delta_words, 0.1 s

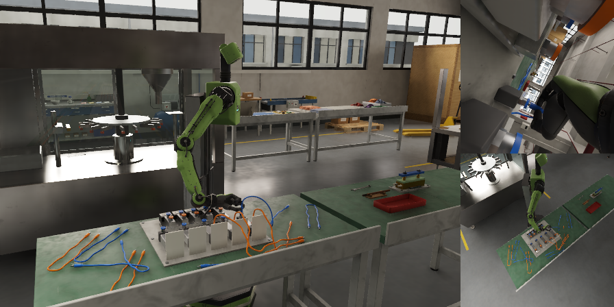R 71 684 1656, 87 17 -45, 47 -4 88, 1, tips 17 35 105, 18 58 108, 7 45 62, -11 44 55. Base. Camera 1629, 0 24 97, 100 -1 0

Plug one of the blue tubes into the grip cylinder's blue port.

R right 0 open 4t500497500i500503500m500500500r500500500 B500500500
